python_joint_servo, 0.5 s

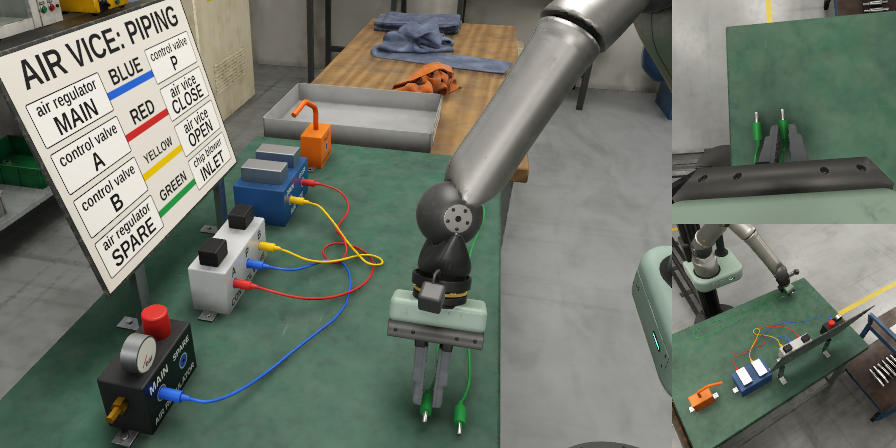R joints -15 34 20 109 16 28 -73, 458 340 28, -1 38 -93, 100 1 0, 12. Torso joints 462. Camera 450 863 567, 20 -84 -50, -97 -24 1
arm.servo_j([-0.266, 0.596, 0.357, 1.900, 0.286, 0.492, -1.276])
arm.gripper.move(0.012)
torso.move(0.462)

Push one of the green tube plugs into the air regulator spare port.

arm.servo_j([-0.450, 0.562, 0.115, 1.706, 0.296, 0.589, -0.727])
arm.gripper.move(0.000)
